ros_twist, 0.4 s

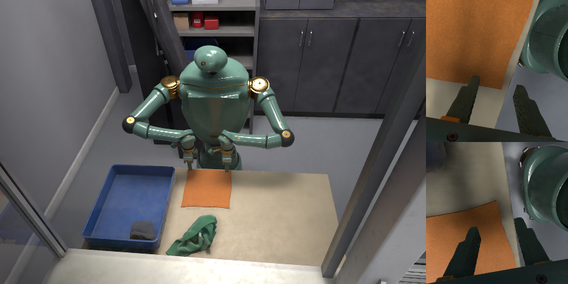R 355 -119 55, -2 0 -100, -100 -4 2, 44. L 355 83 54, 0 -1 -100, -100 -4 0, 44. Base. Camera 1514 167 1334, -72 -10 -68, -9 99 -4

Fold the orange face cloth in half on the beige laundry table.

right_twist: {linear: {x: 0.003, y: 0.001, z: -0.029}, angular: {x: 0.00, y: -0.02, z: 0.02}}
right_gripper: {position: 0.044}
left_twist: {linear: {x: -0.002, y: -0.001, z: -0.026}, angular: {x: 0.00, y: 0.00, z: 0.00}}
left_gripper: {position: 0.044}
cmd_vel: {linear: {x: 0.000, y: 0.000}, angular: {z: 0.000}}
